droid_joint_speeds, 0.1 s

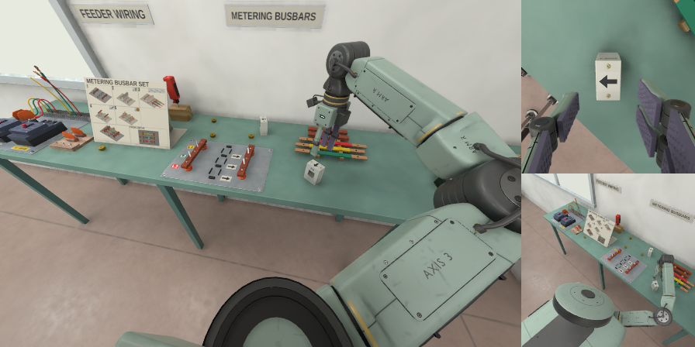R joints 57 108 -76 90 -71 104 -13, 735 -82 156, 0 0 -100, 77 -64 0, 55. Torso joints 618. Base. Head 12 45. Camera 236 17 500, 69 15 -71, 21 -98 0

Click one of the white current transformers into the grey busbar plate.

[0.04, -0.19, -0.17, 0.21, -0.18, -0.20, 0.07, 0.54, 0.001, 0.000, 0.000, 0.00, 0.00, 0.00]
